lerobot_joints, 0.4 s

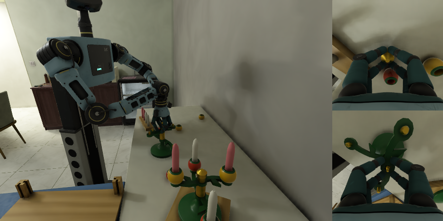R joints 26 4 -38 91 20 -109 63, 442 -49 136, -1 0 -100, 92 -38 -1, 9, tips 19 -13 130, 19 13 130, -19 13 130, -19 -12 130. L joints 40 56 -79 103 -125 66 50, 376 248 31, 0 -1 -100, 100 -3 0, 0, tips 19 8 130, 19 -9 130, -19 -9 130, -19 9 130. Torso joints 834. Base. Camera 634 -800 532, -20 91 -35, 98 21 -2
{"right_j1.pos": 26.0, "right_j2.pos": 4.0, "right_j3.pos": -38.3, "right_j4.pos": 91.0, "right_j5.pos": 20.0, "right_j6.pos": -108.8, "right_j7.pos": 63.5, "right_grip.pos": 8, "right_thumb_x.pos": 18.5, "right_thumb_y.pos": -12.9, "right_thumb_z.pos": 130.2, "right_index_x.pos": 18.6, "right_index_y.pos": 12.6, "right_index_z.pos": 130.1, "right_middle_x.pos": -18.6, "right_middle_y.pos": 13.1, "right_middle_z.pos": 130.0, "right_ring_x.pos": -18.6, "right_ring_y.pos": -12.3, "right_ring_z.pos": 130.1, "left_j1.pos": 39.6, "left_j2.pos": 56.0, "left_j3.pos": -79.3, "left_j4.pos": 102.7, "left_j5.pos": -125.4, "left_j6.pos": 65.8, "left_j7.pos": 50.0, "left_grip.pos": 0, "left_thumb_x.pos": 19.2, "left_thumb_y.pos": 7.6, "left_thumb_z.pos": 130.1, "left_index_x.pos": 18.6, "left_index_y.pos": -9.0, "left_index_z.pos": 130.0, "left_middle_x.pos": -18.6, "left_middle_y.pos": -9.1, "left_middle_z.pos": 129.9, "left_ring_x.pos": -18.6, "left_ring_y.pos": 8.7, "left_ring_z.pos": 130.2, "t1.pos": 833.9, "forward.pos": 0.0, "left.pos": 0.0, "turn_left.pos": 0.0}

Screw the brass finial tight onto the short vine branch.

{"right_j1.pos": 26.0, "right_j2.pos": 3.9, "right_j3.pos": -38.3, "right_j4.pos": 91.0, "right_j5.pos": 20.0, "right_j6.pos": -108.9, "right_j7.pos": 63.5, "right_grip.pos": 0, "right_thumb_x.pos": 18.5, "right_thumb_y.pos": -10.9, "right_thumb_z.pos": 129.2, "right_index_x.pos": 18.6, "right_index_y.pos": 10.6, "right_index_z.pos": 129.1, "right_middle_x.pos": -18.6, "right_middle_y.pos": 10.1, "right_middle_z.pos": 129.0, "right_ring_x.pos": -18.6, "right_ring_y.pos": -10.2, "right_ring_z.pos": 129.2, "left_j1.pos": 40.0, "left_j2.pos": 56.5, "left_j3.pos": -79.0, "left_j4.pos": 104.0, "left_j5.pos": -125.3, "left_j6.pos": 67.2, "left_j7.pos": 51.5, "left_grip.pos": 0, "left_thumb_x.pos": 18.9, "left_thumb_y.pos": 0.7, "left_thumb_z.pos": 127.7, "left_index_x.pos": 18.6, "left_index_y.pos": 3.0, "left_index_z.pos": 125.0, "left_middle_x.pos": -18.6, "left_middle_y.pos": 3.1, "left_middle_z.pos": 124.9, "left_ring_x.pos": -18.6, "left_ring_y.pos": -4.4, "left_ring_z.pos": 124.1, "t1.pos": 833.9, "forward.pos": -0.1, "left.pos": 0.2, "turn_left.pos": 0.0}
